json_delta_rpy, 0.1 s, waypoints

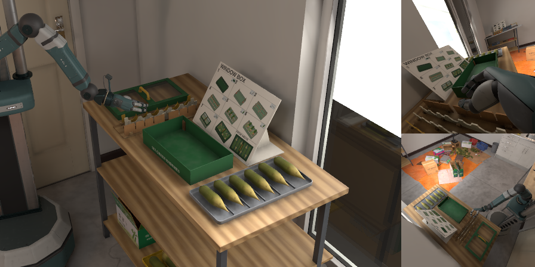R 306 646 983, -25 86 -44, 96 27 0, 15, tips 15 32 124, 24 62 126, 6 62 125. Base. Camera 2416 186 2199, -80 27 -54, 33 95 0

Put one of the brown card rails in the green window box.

{"arm": {"position": {"x": 0.2, "y": -0.1, "z": -0.7}, "rotation": {"roll": 0.0, "pitch": -0.2, "yaw": -0.2}, "grip": 0.15, "index": {"index_x": -0.3, "index_y": -0.1, "index_z": -0.1}, "middle": {"middle_x": -0.1, "middle_y": -0.7, "middle_z": 0.2}}, "base": {"forward": -29.7, "left": 0.1, "turn_left": -0.4}}
